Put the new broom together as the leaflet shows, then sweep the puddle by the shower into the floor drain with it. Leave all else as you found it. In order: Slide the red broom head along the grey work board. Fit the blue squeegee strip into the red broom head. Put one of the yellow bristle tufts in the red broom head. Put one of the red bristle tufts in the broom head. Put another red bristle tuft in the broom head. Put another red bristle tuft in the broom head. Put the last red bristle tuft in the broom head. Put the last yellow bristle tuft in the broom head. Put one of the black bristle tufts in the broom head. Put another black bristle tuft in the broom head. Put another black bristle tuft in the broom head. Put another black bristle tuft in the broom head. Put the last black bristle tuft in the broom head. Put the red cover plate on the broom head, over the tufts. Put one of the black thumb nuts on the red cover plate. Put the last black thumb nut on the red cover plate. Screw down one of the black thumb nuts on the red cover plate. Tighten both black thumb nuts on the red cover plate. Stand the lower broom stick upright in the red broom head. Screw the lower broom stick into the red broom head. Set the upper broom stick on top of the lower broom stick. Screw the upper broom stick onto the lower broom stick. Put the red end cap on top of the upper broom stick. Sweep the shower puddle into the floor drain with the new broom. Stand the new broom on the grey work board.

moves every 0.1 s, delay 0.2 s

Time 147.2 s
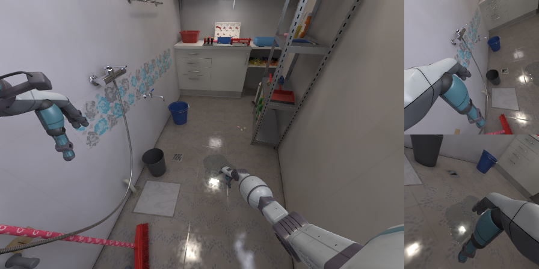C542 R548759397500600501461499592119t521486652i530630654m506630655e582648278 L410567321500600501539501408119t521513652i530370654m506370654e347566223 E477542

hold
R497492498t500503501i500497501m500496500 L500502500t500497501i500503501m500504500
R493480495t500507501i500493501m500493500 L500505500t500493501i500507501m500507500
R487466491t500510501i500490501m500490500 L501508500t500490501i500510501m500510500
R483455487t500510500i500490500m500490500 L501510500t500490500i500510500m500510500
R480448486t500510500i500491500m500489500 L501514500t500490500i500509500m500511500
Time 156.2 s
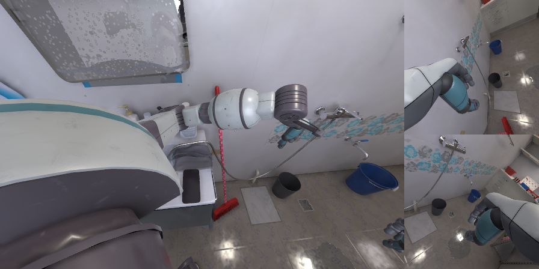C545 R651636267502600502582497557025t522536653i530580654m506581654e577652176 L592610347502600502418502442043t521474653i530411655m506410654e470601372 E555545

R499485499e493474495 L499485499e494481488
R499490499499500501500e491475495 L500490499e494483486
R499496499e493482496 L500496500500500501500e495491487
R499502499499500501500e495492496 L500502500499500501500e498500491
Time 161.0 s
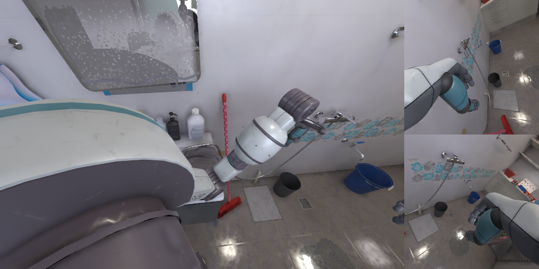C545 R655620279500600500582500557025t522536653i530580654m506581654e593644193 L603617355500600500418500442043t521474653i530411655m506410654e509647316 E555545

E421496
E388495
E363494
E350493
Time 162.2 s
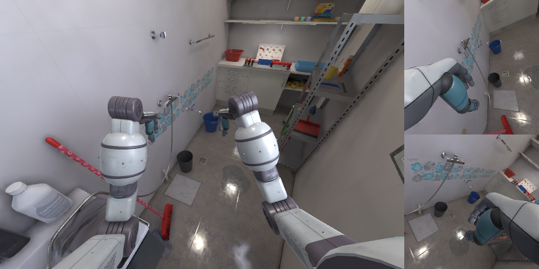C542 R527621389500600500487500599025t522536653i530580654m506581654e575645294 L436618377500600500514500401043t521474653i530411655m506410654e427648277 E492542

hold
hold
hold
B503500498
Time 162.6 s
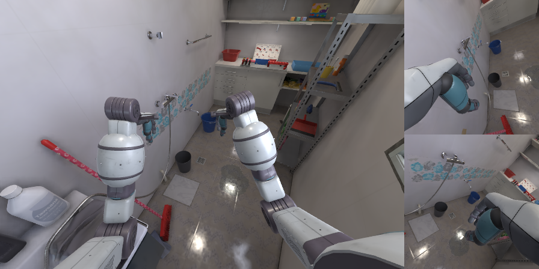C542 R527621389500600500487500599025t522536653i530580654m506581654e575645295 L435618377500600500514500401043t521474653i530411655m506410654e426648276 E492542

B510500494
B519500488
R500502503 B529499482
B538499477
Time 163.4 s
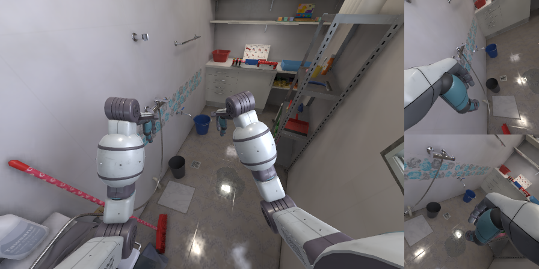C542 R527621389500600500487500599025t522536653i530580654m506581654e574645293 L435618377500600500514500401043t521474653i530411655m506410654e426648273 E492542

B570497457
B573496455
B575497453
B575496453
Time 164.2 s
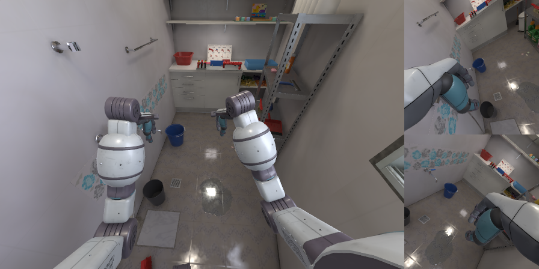C542 R527621389500600500487500599025t522536653i530580654m506581654e575645294 L435618377500600500514500401043t521474653i530411655m506410654e427648276 E492542

B560498463
B554498467
B546498471
B538499476
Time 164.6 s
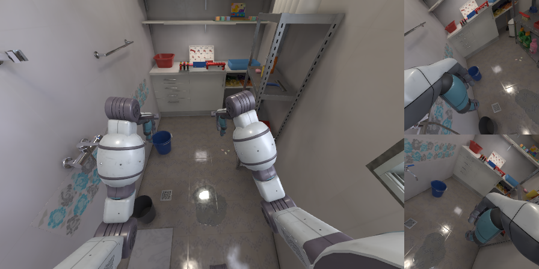C542 R527621389500600500487500599025t522536653i530580654m506581654e575645292 L435619377500600500514500401043t521474653i530411655m506410654e426648272 E492542

B529499482
B520500488
B511500493
B505500498
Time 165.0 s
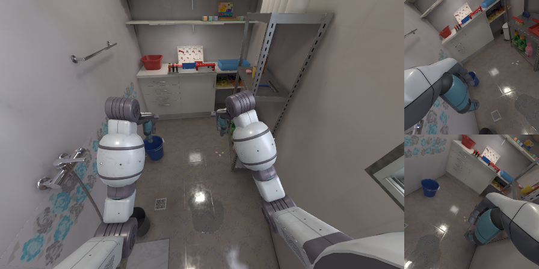C542 R527621389500600500487500599025t522536653i530580654m506581654e575645293 L435619377499600500514500401043t521474653i530411655m506410654e426647274 E492542

B504500500
B509500500
B516500500
B522500500
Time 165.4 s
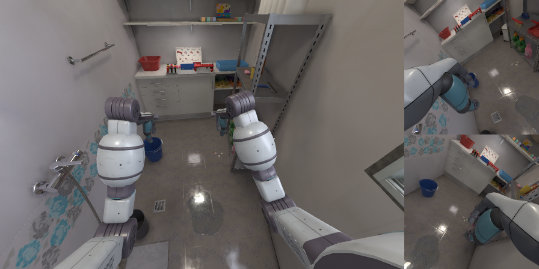C542 R526621389500600500487500599025t522536653i530580654m506581654e575645295 L435618377499600500514500401043t521474653i530411655m506410654e426648277 E492542

B527500500
B532500499
B536500500
B541500500
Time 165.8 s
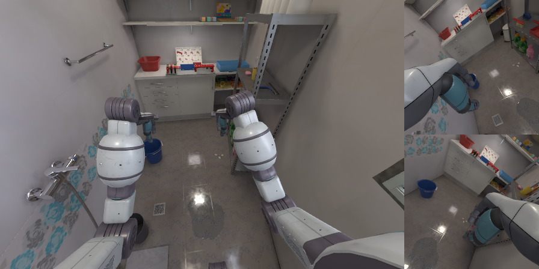C542 R527621389500600500487500599025t522536653i530580654m506581654e575645293 L435618377500600500514500401043t521474653i530411655m506410654e427648274 E492542

B545500500
B550500499
B554500499
B558500500
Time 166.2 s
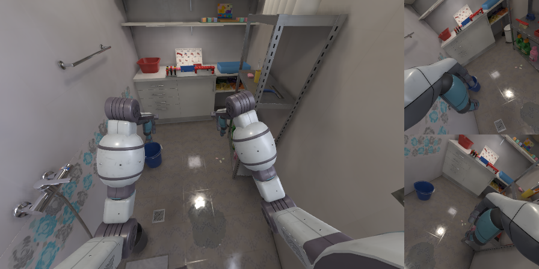C542 R526621389500600500487500599025t522536653i530580654m506581654e575645293 L435618377500600500514500401043t521474653i530411655m506410654e427648274 E492542

B561500500
B564500500
B567500499
B570500500
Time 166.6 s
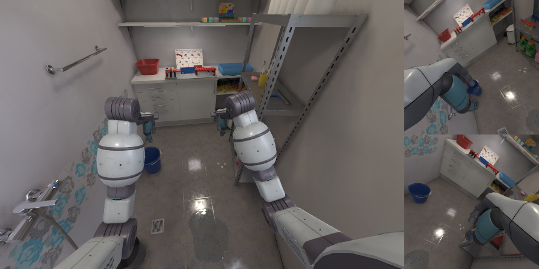C542 R527621389500600500487500599025t522536653i530580654m506581654e575645292 L435618377500600500514500401043t521474653i530411655m506410654e427648273 E492542

B573500500
B576500500
B577500499
B578500499
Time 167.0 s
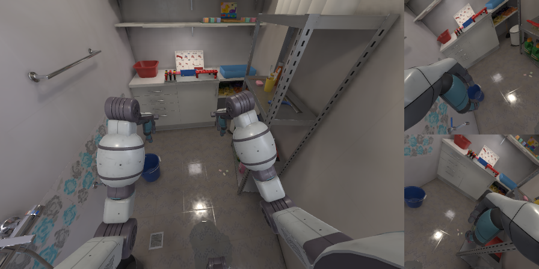C542 R526621389500600500487500599025t522536653i530580654m506581654e575645291 L435618377500600500514500401043t521474653i530411655m506410654e427648273 E492542

B579500499
B581500500
B581500500
B581500500
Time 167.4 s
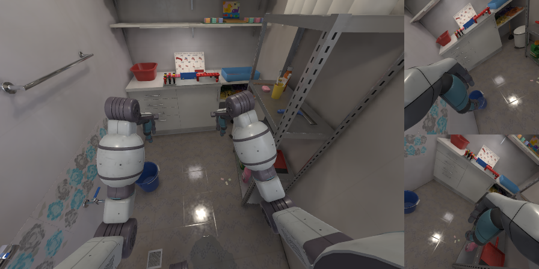C542 R527621389500600500487500599025t522536653i530580654m506581654e575645291 L435618377500600500514500401043t521474653i530411655m506410654e427648272 E492542

B580500499
B580500499
B579500499
B577500500
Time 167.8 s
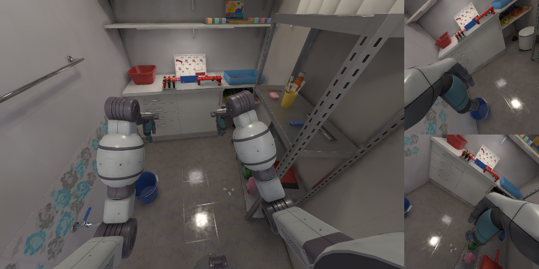C542 R527621389500600500487500599025t522536653i530580654m506581654e575645295 L435618377500600500514500401043t521474653i530411655m506410654e426648276 E492542

B575500500
B574500500
B572500499
B569500499
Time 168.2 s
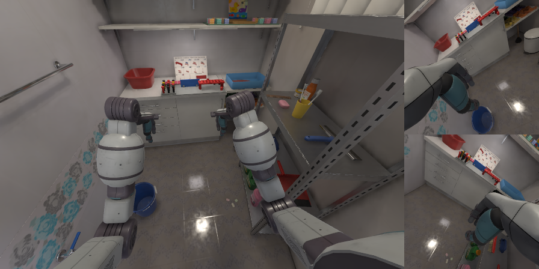C542 R527621389500600500487500599025t522536653i530580654m506581654e575645294 L435618377500600500514500401043t521474653i530411655m506410654e427648276 E492542

B565500499
B562500500
B558500500
B555500500
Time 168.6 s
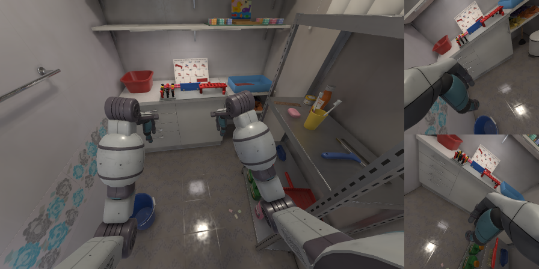C542 R527621389500600500487500599025t522536653i530580654m506581654e575645291 L435618377500600500514500401043t521474653i530411655m506410654e427648272 E492542

B551500500
B547500500
B542500500
B537500499
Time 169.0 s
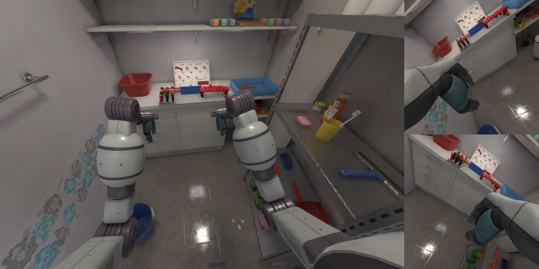C542 R527621389500600500487500599025t522536653i530580654m506581654e575645294 L435618377500600500514500401043t521474653i530411655m506410654e427648276 E492542

B532500499
B527500500
B522500500
B517500500
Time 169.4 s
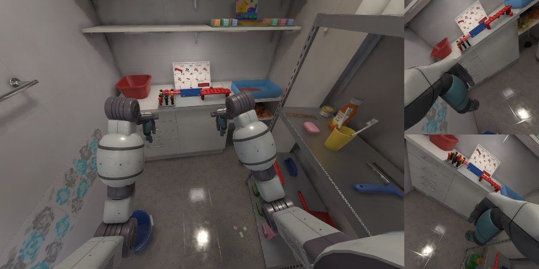C542 R527621389500600500487500599025t522536653i530580654m506581654e575645293 L435618377500600500514500401043t521474653i530411655m506410654e427648274 E492542

B512500500
B507500500
B504500500
B506499500
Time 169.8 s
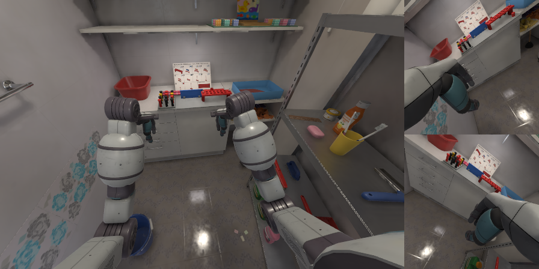C542 R527621389500600500487500599025t522536653i530580654m506581654e575645294 L435618377500600500514500401043t521474653i530411655m506410654e427648275 E492542

B513498500
B522497500
B531496500
B539495500
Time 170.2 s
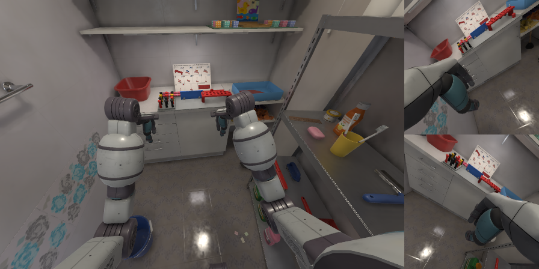C542 R526620389500600501487499599025t522536653i530580654m506581654e575645296 L435618378500600501514501401043t521474653i530411655m506410654e426648278 E492542

B545494500
B551494500
B556493500
B561492500
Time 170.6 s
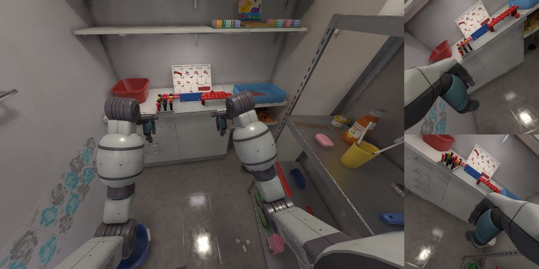C542 R527621389500600500487500599025t522536653i530580654m506581654e575645292 L435618377500600500514500401043t521474653i530411655m506410654e427648274 E492542

B566491499
B570491499
B573491500
B575490500
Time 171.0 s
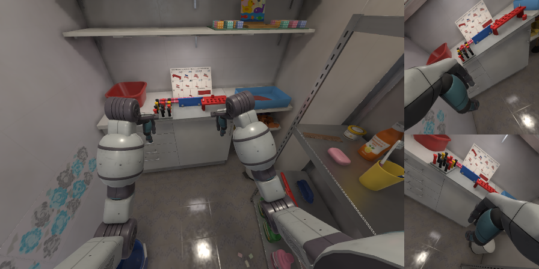C542 R526621389500600500487500599025t522536653i530580654m506581654e575645295 L435618377500600500514500401043t521474653i530411655m506410654e426648276 E492542

B576490500
B576490500
B576490500
B575490500
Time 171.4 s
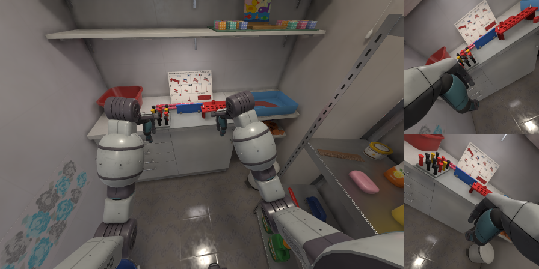C542 R527621389500600500487500599025t522536653i530580654m506581654e575645291 L435618377500600500514500401043t521474653i530411655m506410654e427648272 E492542

B574491499
B571491500
B567492500
B562492500
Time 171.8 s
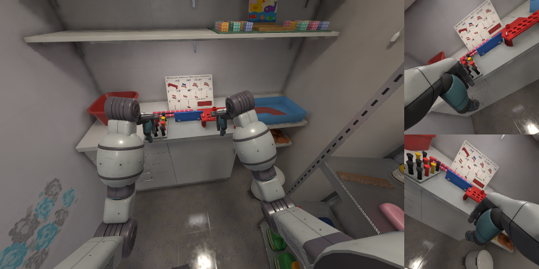C542 R526621389500600500487500599025t522536653i530580654m506581654e575645291 L435618377500600500514500401043t521474653i530411655m506410654e426648272 E492542

B558493499
B552493500
B546494500
B539495500
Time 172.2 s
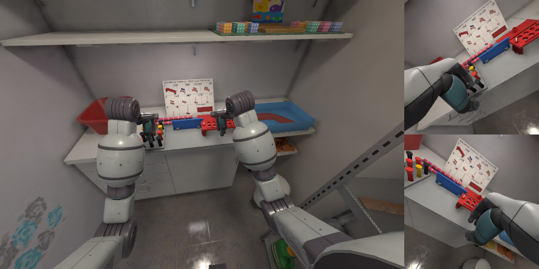C542 R526621389500600500487500599025t522536653i530580654m506581654e575645292 L435618377500600500514500401043t521474653i530411655m506410654e426648273 E492542

B532496500
B524497500
B516498500
B509499500
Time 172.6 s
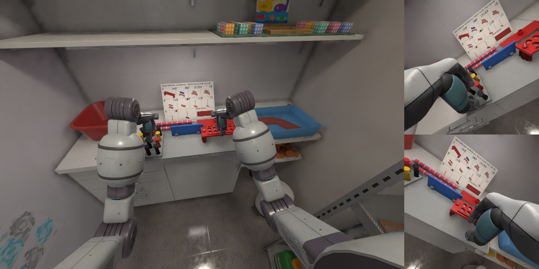C542 R527621389500600500487500599025t522536653i530580654m506581654e575645293 L435619377500600500514500401043t521474653i530411655m506410654e426648274 E492542

hold
hold
hold
hold
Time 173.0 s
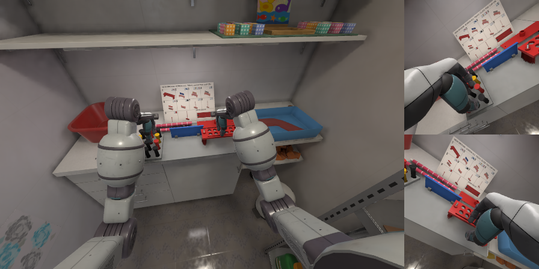C542 R527621389500600500487500599025t522536653i530580654m506581654e575645294 L435618377500600500514500401043t521474653i530411655m506410654e426648276 E492542

hold
R501501501t500499500i500502500 L498501500
R505501502t500495500i500505500m500504500 L487500497e476497495
R509502504t500492500i500508500m500508500 L474499492e451493488
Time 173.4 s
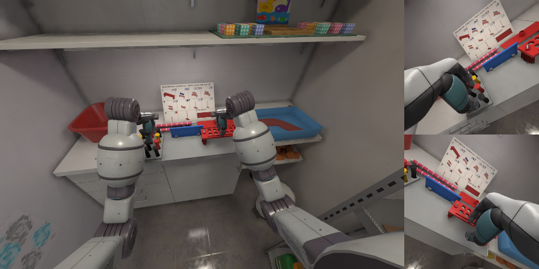C542 R527621389500600500487500599025t522536653i530581654m506581654e575645294 L435618377500600500514500401043t521474653i530411655m506410654e426648276 E492542

R514504506t500489500i500510500m500510500 L457499488e441491482
R518506508t500489500i500511500m500511500 L448500485e453494479
R524508511t500489500i500511500m500511500 L443500484
R527508512t500489500i500511500m500511500 L445499484
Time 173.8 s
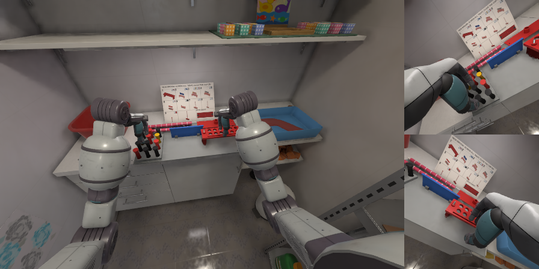C542 R532622391500600500487500599047t521524653i530592654m506592654e578645294 L421618373499600500514500401043t521474653i530411655m506410654e408645270 E492542

R529508513t500489500i500510500m500510500 L445499484
R527509512t500489500i500510500m500510500 L445499483
R527509512t500489500i500511500m500511500 L443499483499501500500
R526508511t500489500i500511500m500511500 L443499484
